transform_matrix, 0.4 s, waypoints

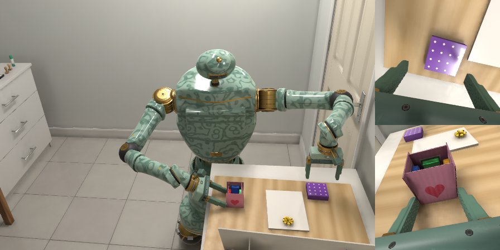R 587 42 28, 3 89 -46, 100 -4 0, 68. L 520 419 90, 0 1 -100, -4 -100 -1, 99. Base. Camera 1632 53 1005, -85 -11 -52, -9 99 -5
right matrix: 0.015 0.999 0.033 0.587 0.458 -0.036 0.888 0.042 0.889 0.002 -0.459 0.028; gripper: 0.068
left matrix: 0.999 -0.044 0.000 0.520 -0.044 -0.999 0.007 0.419 0.000 -0.007 -1.000 0.090; gripper: 0.099
base: 0.000 0.000 0.000

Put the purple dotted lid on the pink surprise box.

right matrix: 0.016 0.999 0.032 0.587 0.458 -0.036 0.888 0.042 0.889 0.000 -0.459 0.027; gripper: 0.063
left matrix: 0.997 -0.075 -0.003 0.533 -0.075 -0.997 0.011 0.406 -0.004 -0.011 -1.000 0.032
